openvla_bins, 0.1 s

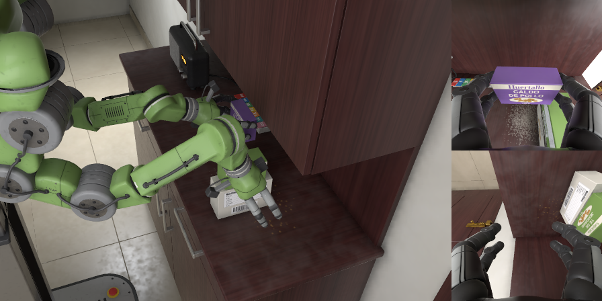R 83 122 1121, 37 58 73, -37 -63 69, 84, tips 18 -50 146, 18 50 147, -18 50 146, -18 -50 147. L 42 -87 1307, 83 11 54, 37 63 -68, 94, tips 18 55 147, 18 -56 147, -18 -56 147, -18 55 147. Camera 1942, 3 -74 -67

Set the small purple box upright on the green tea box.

128 128 128 128 128 128 169 128 128 128 128 128 128 128 128 128 128 128 128 131 138 117 128 128 128 161 128 128 128 128 128 128 128 128 128 128 128 128
